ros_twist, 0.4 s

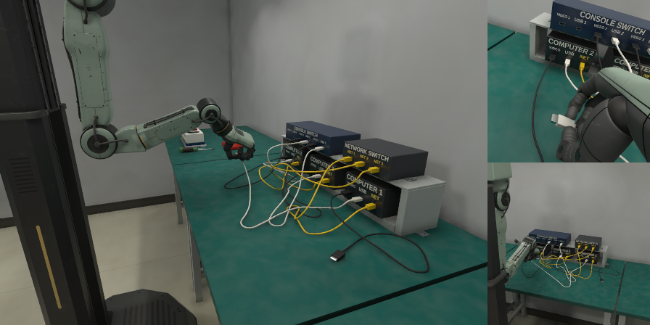R 510 79 895, 2 37 -93, 100 -8 -1, 0, tips 22 42 127, 27 70 131, 8 45 114, -14 52 67. Base. Camera 216 -923 1211, 28 91 -30, 95 -30 -2

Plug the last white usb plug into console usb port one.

twist: {linear: {x: 0.075, y: 0.061, z: 0.056}, angular: {x: -0.01, y: 0.00, z: -0.87}}
gripper: {position: 0.000}
thumb: {thumb_x: 0.000, thumb_y: 0.000, thumb_z: 0.000}
index: {index_x: 0.000, index_y: 0.000, index_z: 0.000}
middle: {middle_x: 0.000, middle_y: 0.000, middle_z: 0.000}
ring: {ring_x: 0.000, ring_y: 0.000, ring_z: 0.000}
cmd_vel: {linear: {x: 0.000, y: 0.000}, angular: {z: 0.000}}
